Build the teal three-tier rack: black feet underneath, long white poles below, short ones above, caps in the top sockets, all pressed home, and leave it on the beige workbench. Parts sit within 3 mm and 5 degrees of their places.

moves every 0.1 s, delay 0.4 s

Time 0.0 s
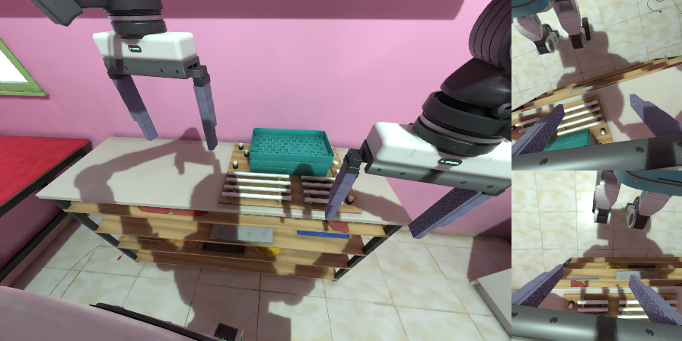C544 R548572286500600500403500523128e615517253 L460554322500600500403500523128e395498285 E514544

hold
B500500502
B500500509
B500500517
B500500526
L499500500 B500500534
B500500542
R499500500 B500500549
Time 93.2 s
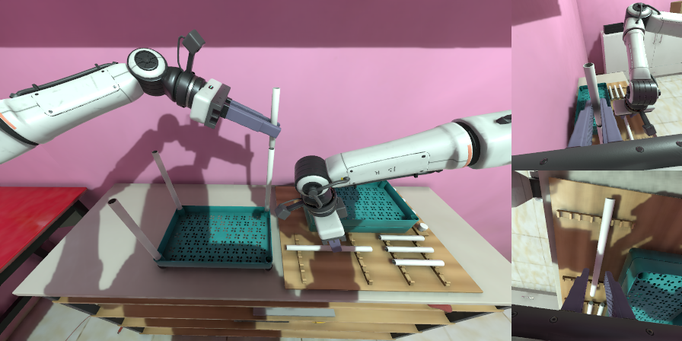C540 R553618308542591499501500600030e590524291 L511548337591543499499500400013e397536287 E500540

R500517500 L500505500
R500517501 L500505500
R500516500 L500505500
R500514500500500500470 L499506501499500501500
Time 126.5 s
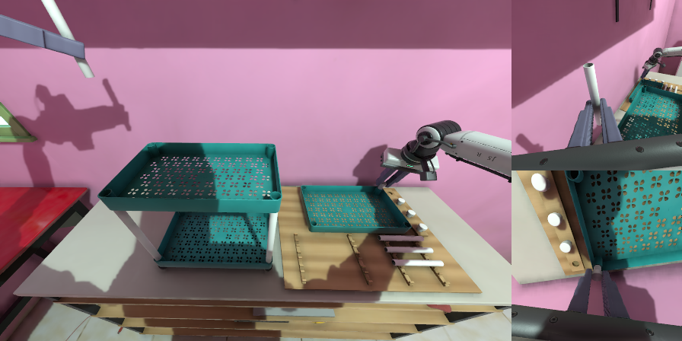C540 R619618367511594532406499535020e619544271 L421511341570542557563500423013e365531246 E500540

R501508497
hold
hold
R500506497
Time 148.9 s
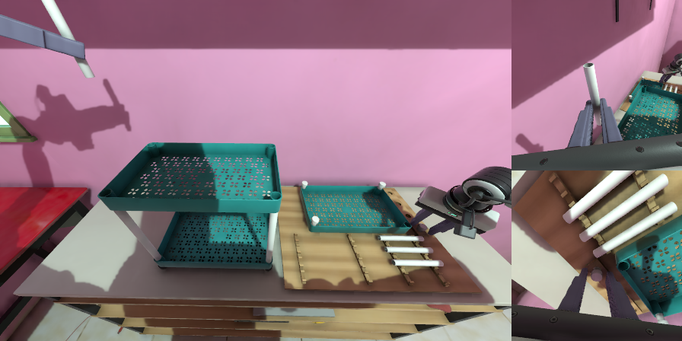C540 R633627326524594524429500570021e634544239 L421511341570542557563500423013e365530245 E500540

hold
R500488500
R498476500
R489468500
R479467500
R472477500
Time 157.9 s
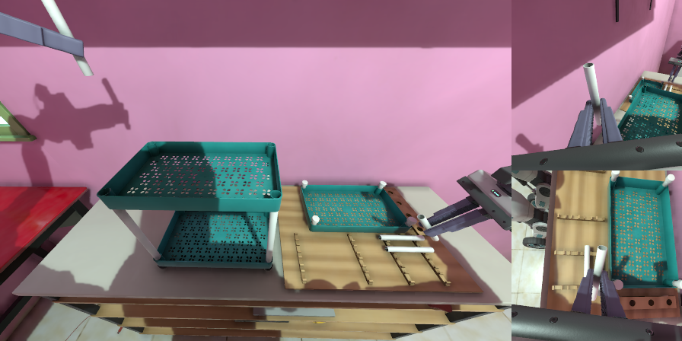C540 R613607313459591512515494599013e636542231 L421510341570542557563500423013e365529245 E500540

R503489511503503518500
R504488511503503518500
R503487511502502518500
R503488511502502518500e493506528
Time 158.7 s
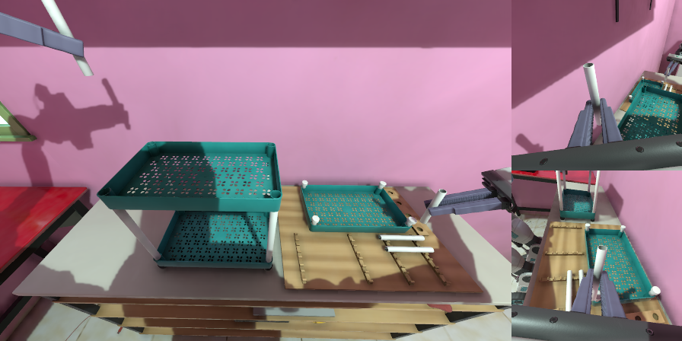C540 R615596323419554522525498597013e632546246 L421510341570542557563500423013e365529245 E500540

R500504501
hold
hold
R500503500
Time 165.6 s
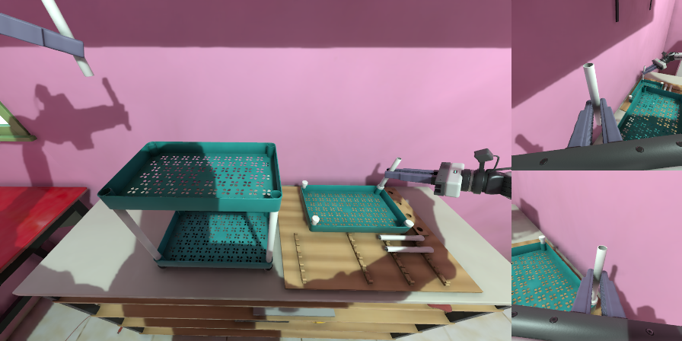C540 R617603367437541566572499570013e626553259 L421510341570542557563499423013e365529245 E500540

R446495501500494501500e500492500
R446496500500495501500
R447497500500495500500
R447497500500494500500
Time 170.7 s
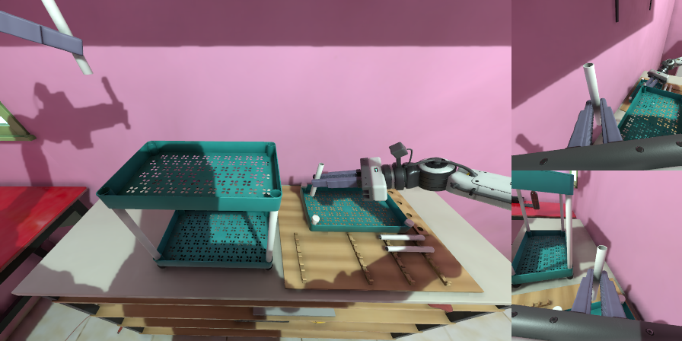C540 R543594340415541533536500593013e631545250 L421510341571542557563499422013e365529245 E500540

hold
hold
hold
R500503501
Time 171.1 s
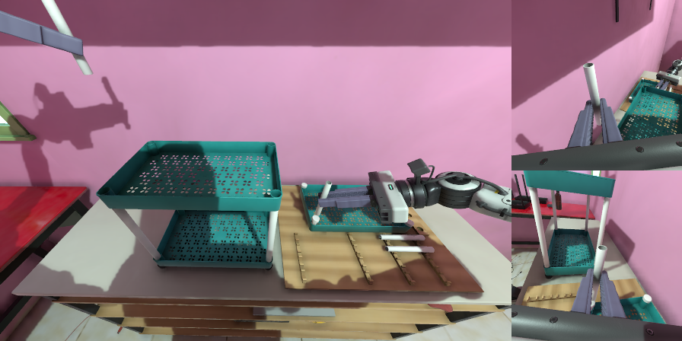C540 R542597327412542525527500596013e633546246 L421510341570542557563500423013e365529245 E500540

R499505501
R499505501
R500504501
R501504500
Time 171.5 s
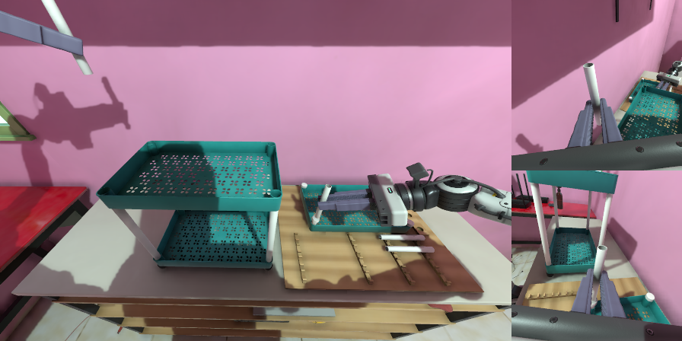C540 R542598327413542525527500596013e633546246 L421510341570542557563500423013e365529245 E500540

R500506499
R501508499499500499500
R501510499499500498500e499498503
R501511498
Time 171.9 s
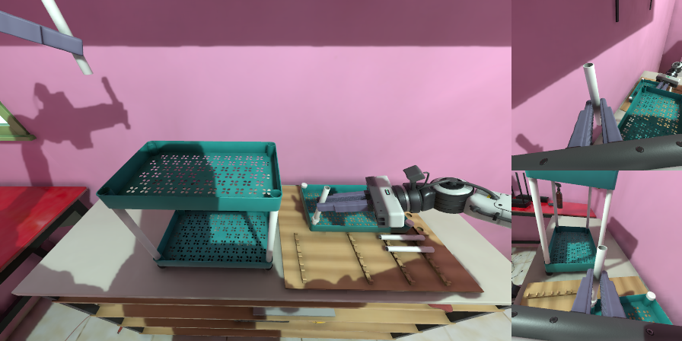C540 R542599327412541525527500596013e632546247 L421510341570542557563500423013e365529245 E500540

R501511498498500498500
R501512498
R501512498
R502512498498500498500
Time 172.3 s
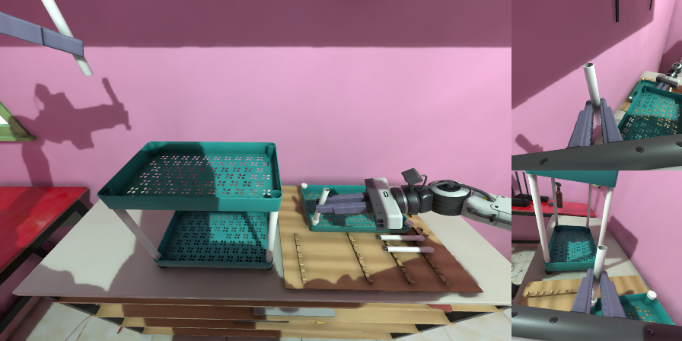C540 R542602327413542525527499596013e632547247 L421511341570542557563500423013e365529245 E500540

R502513498498500497500
R502514497
R502516497
R502517497
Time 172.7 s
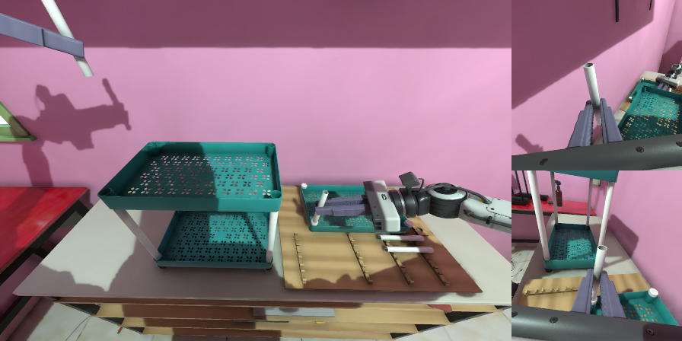C540 R542604327413542525527500596013e632547248 L421511341570542557563500423013e365529245 E500540

R502517497497499496500
hold
hold
R501513498498500497500
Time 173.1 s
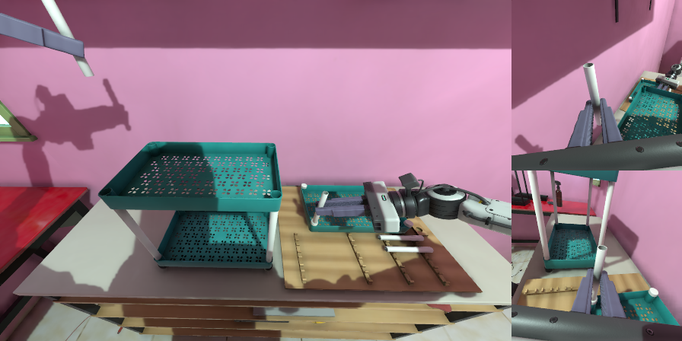C540 R542604327413541525527500596013e632548248 L421511341570542557563500423013e365530245 E500540

R501509499499500498500
R500505500499500499500
R500499501500500499500
R500487501
R498473501500500500500
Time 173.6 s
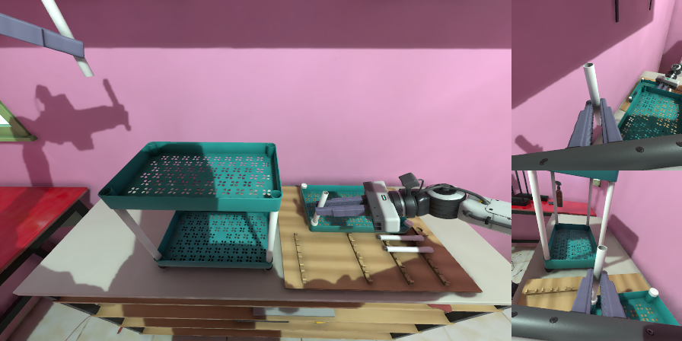C540 R542604327412541525527500596013e632548248 L421511341570542557563500423013e365529245 E500540

R493461500500499501500
R487454501500498501500
R482452502500497500500e498485506 Le500500500
R479452502500497500500
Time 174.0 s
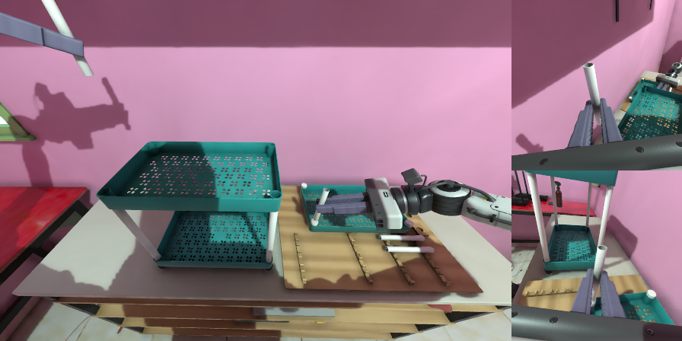C540 R542598327413542525527500596013e632546246 L421510341570542557563499423013e365529245 E500540

R479451502500498500500
R479451502500498501500
R478452502500497501500
R477452502500497500500
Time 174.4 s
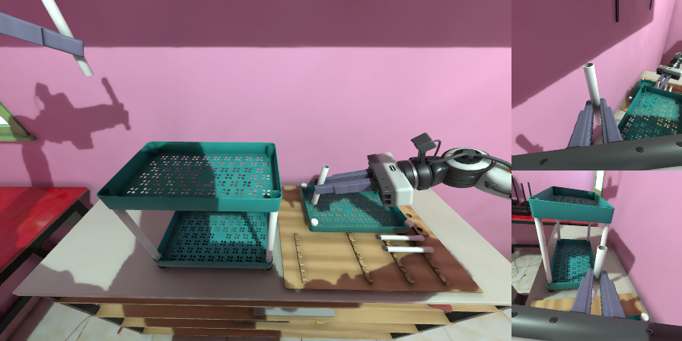C540 R535577328412542522524500597013e632540249 L421510341570542557563500423013e365529245 E500540

R476453502500497500500e489478517
R474455503500497501500
R469459504500497501500
R463464505500497501500
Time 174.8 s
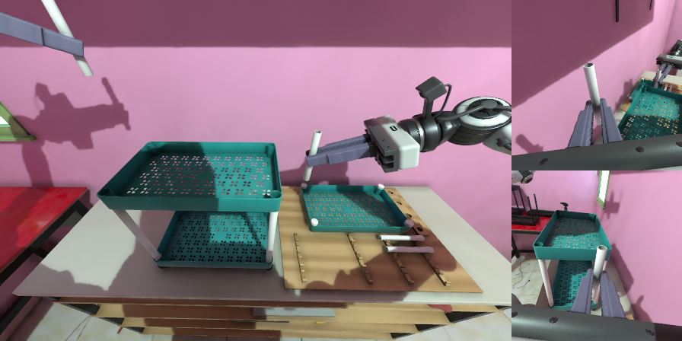C540 R525555329411542518520500598013e628534255 L421510341570542557563500423013e365529245 E500540

R456473505501498500500
R452482506501498500500e472480526
R449489506500497501500e469484527
R448496507500497501500e467489527
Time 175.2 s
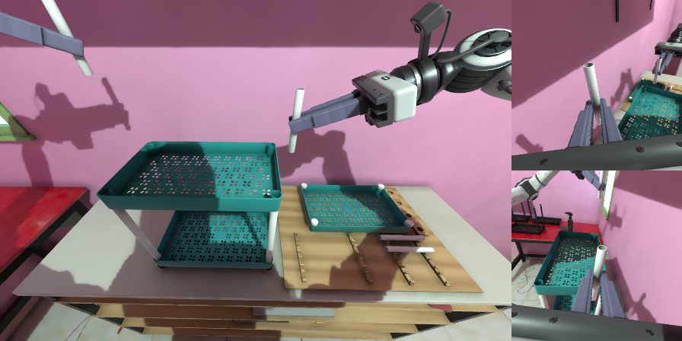C540 R511537330410542513515501599013e620524266 L421510341570542557563500423013e365529245 E500540

R448500507500498501500
R448501507500498501500
R448500507501498500500
R448500506501498500500
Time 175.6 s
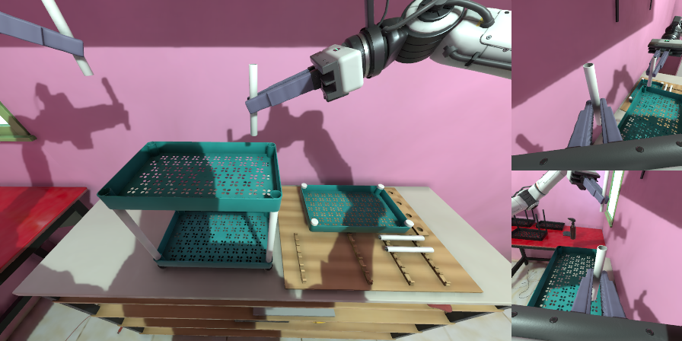C540 R489532333410542509510500599013e606516278 L421510341570542557563500423013e365529245 E500540

R448501506500498501500
R448502507500498501500
R448501507501498500500e450499512
R449501507501498500500e449500508
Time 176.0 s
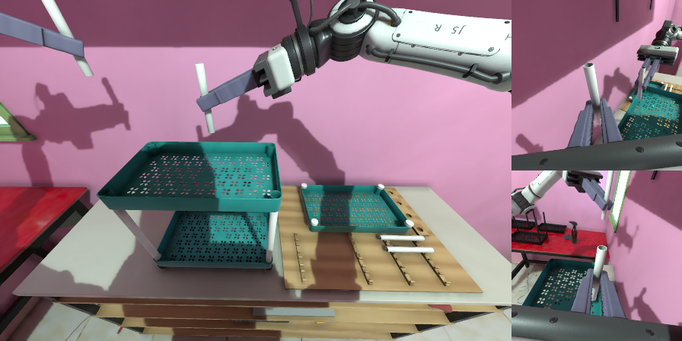C540 R465532335409542506506500600013e587514289 L421510341570542557563500423013e365529245 E500540

R455505506
R463510505500499501500
R478516504
R492519502
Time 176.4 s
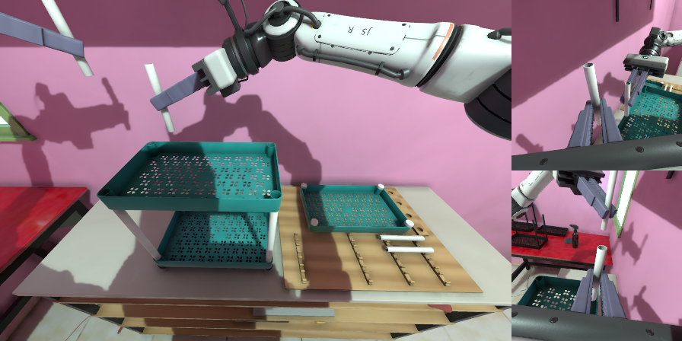C540 R442533338409542502502500600013e565515294 L421511341570542557563500423013e365529245 E500540

R499513501
hold
hold
hold
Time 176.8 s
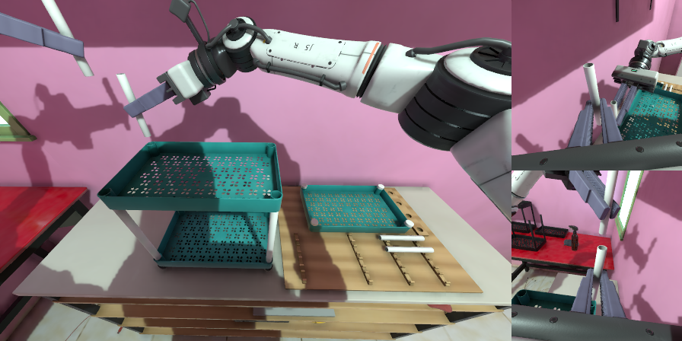C540 R431539339409541501501500600013e554520296 L421511341570542557563499423013e365529245 E500540

R501503499500500499500
R500505498
R500505499
R500505500
R500504500
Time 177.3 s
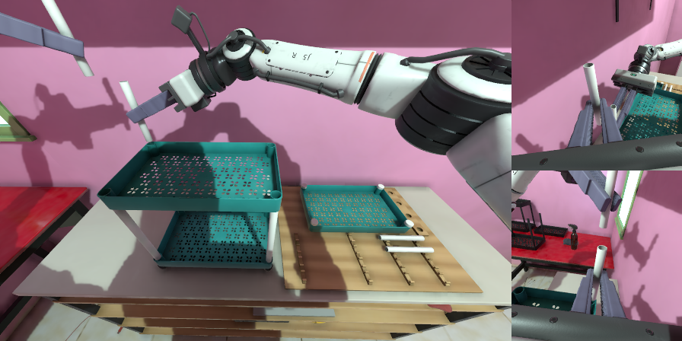C540 R431540339409541501501500600013e554520296 L421511341570542557563500423013e365529245 E500540

R500504500
R500505500500500499500
R500507500
R500508499500499498500
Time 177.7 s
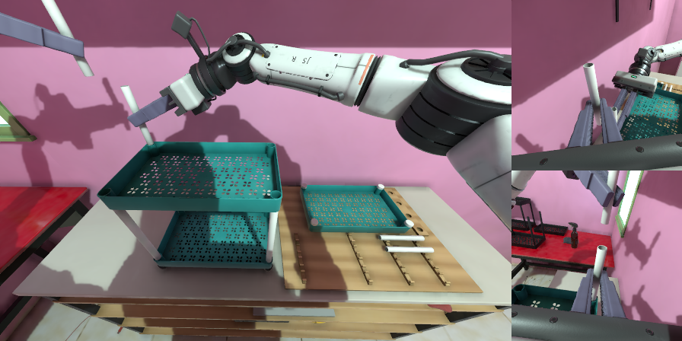C540 R431542339409542501501500600013e555521297 L421511341570542557563499423013e365529245 E500540

R500510499499499497500
R500513499499499496500
R500515498
R500515498499499496500
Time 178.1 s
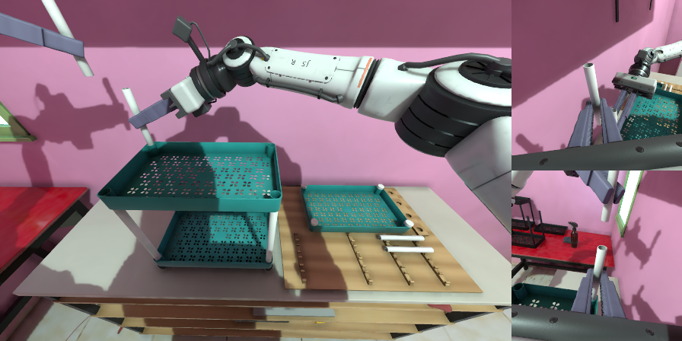C540 R431543339409541501501500600013e555522297 L421510341570542557563500423013e365529245 E500540

hold
hold
R500511499499499497500
R500508499500499498500
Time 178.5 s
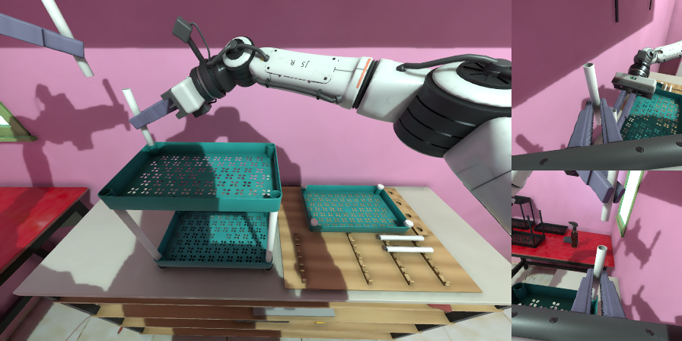C540 R431543339409542501501499600013e554522297 L421510341570542557563500423013e365530245 E500540

R500505500500500499500
R500502500
R500501500
R500500500500500500523
hold
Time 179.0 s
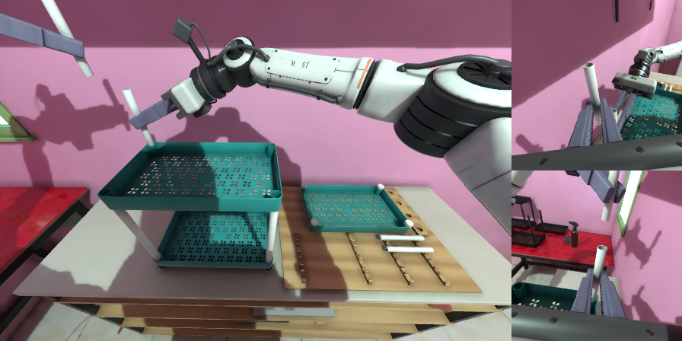C540 R431543339409542501501499600013e555522297 L421511341570542557563500423013e365529245 E500540

hold
hold
R500499500
hold
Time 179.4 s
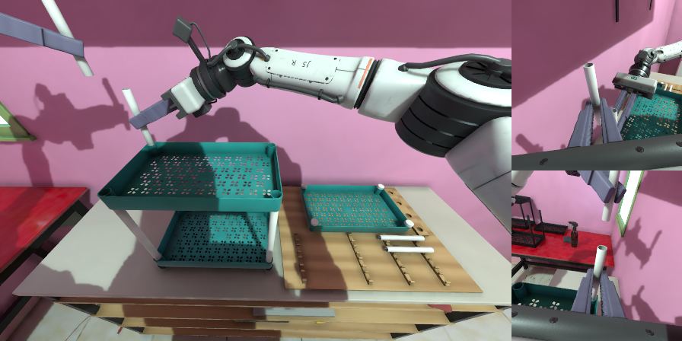C540 R431543339409542501501499600017e555522297 L421510341570542557563500423013e365529245 E500540

hold
hold
R512495500 L507500500500503500500
R526490499500500499488 L514499499500507500500
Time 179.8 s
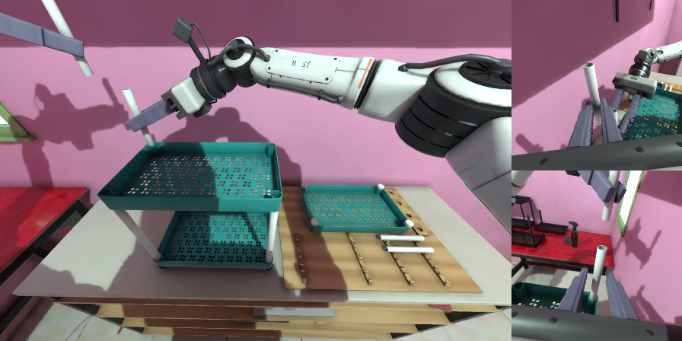C540 R431543339409542501501500600036e555521297 L421510341570542557563500423013e365529245 E500540

R540491497500500496500 L522498498500510500500
R548496493500500492500e536480490 L526498498500512500500
R552500491500500489500e536477486 L525501498500512500500
R554503490499499487500e533479484 L523504498500511500500
R554505489499499487500e530481484 L514509499500507500500
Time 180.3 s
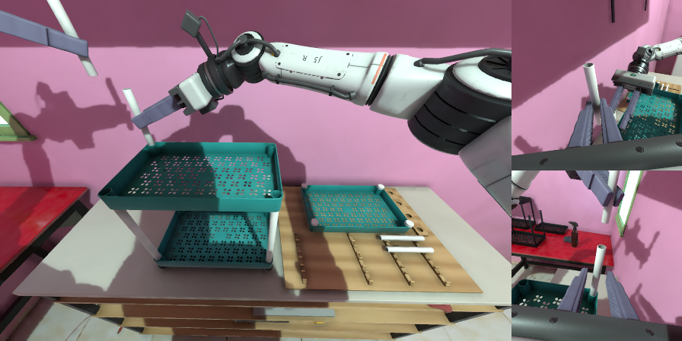C540 R439541339410543502501499600036e564518296 L425510341574542552558500418013e367528249 E500540

R554505489499499487500 L505514500500503500500
R555504489499500486500 L501510499
R555504489500500486500
R555504489500499486500 L500500500
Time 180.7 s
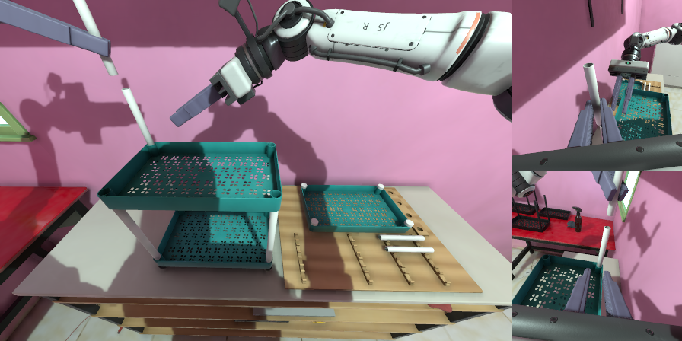C540 R462540335418557502501499600024e580509289 L436511340582542538543500410013e369527255 E500540

R556505490499499486500e519489481
R555505490499500486500
R555506489499500486500
R555510490499499485500
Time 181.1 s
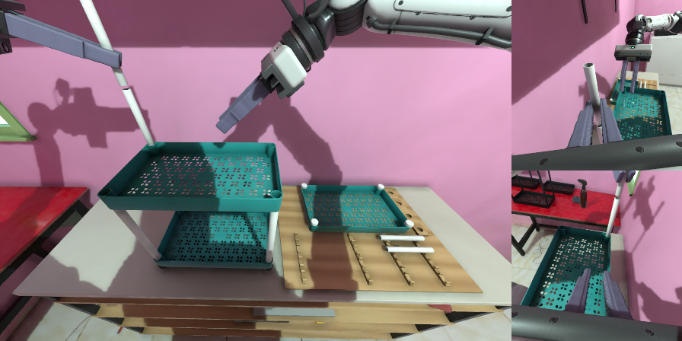C540 R487542330431572502501499600024e592504281 L436514340583542537541500409013e369529254 E500540

R555515490499499485500e516496484
R553520491500500485500e516497484
R551523491500500485500e515501486 L500500500
R549528491499500486500e514504488
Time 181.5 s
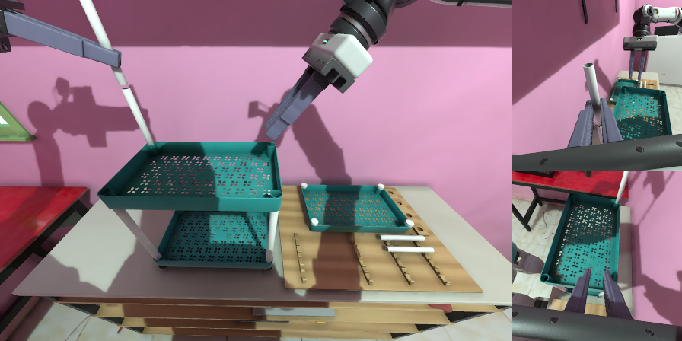C540 R511544325446584501501500600024e601501272 L436514340583542538541500409013e369528254 E500540

R547531491499500486500e514505488
R546533491499500486500e513507490
R545534492500499486500e512508491
R544534493500499486500e512508491
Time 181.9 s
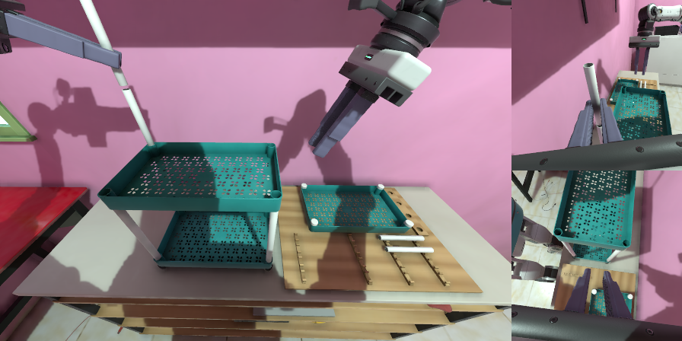C540 R534554321466594501501499600024e609502266 L436514340583542538542500409013e369528254 E500540

R544533492499500487500
R544533491499500487500e514517495
R544534492500500486500e515520495
R544534492500500486500e514523496
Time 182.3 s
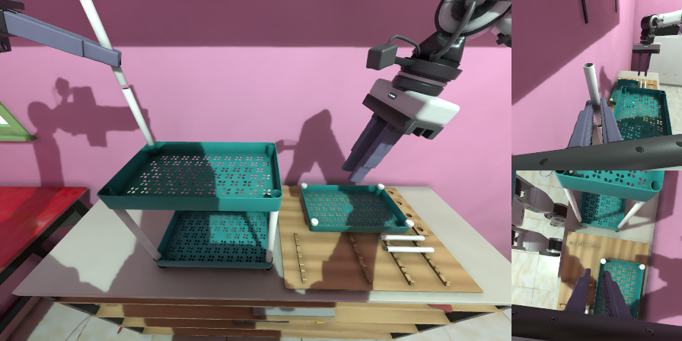C540 R555568318486599500500500600024e615505261 L436514340583542538542500409013e369528254 E500540

R543533492500500487500
R543533492500500487500e512521493
R544532492500500486500e511522494
R544532492500501486500e510523494
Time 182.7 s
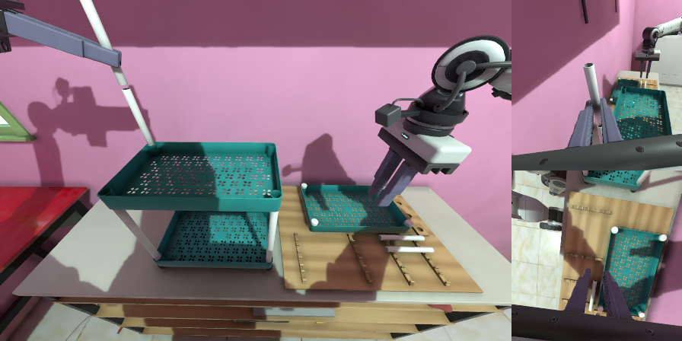C540 R574584314506600500500500600024e621514258 L436514340583542538542500409013e369528254 E500540

R543532492500501487500e509522493
R540534493499500488500e509523493
R533534494499499490500e506521496
R520530496500500494500
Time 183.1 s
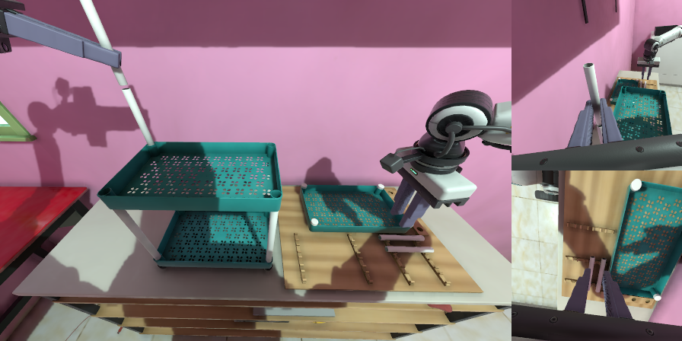C540 R594598311526597500501500600024e627524255 L436514340583542538542500409013e369528254 E500540

R508524498
R501513500501500499500
R499504500
hold
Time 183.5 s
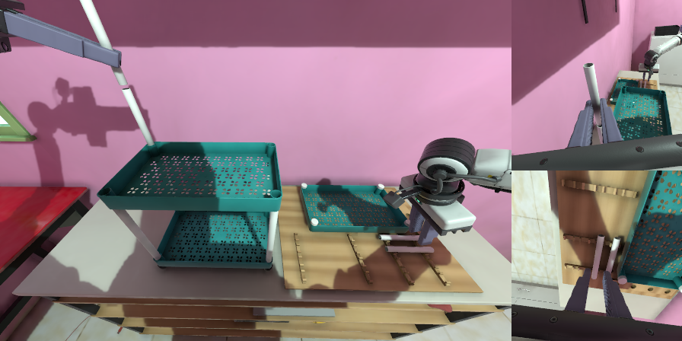C540 R610613308541591499501501600024e629532253 L436514340583542538542500409013e369528254 E500540

R500500500
R500501500
R500507500 L500503500
R500513500 L500505500
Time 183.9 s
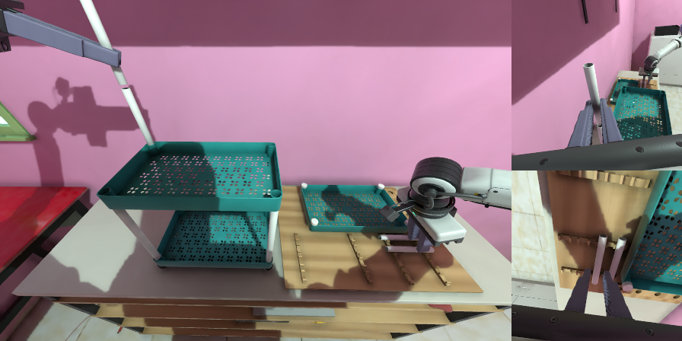C540 R611618307542591499501500600024e629533254 L436514340583542538542500409013e369528254 E500540

R500517500e499510504 L500505500
R500517501e499513504 L500504500
R501516501e500510502 L500505500
R500514500500500500476 L500506501499500501500
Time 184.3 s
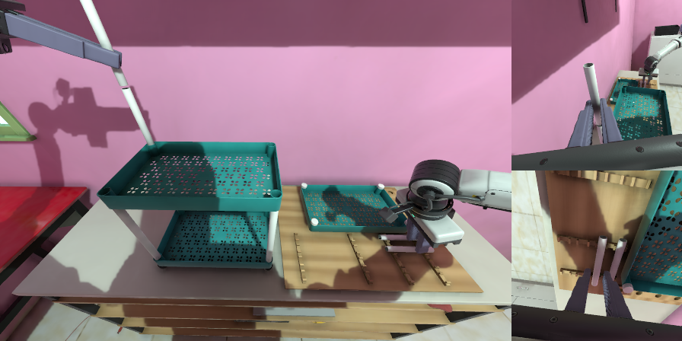C540 R611621307542591499501500600024e629534255 L436515340583542538542500409013e369529254 E500540

R500508500 L500509501
L500512501498500502500
L500514501
L500515501
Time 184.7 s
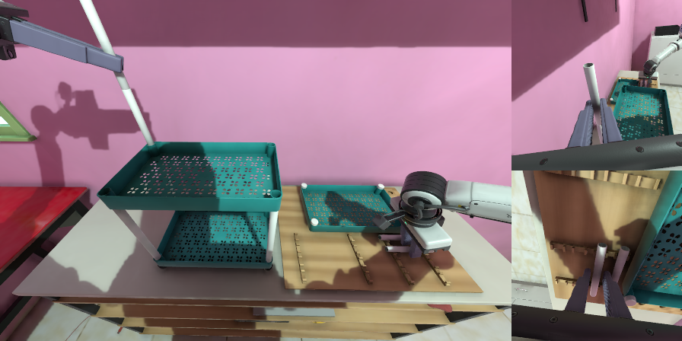C540 R611628308543591499501500600024e628539257 L436516340583542538542500409013e368530253 E500540

L500515501497500503500
L500515501
L500516501497501503500
L499518502
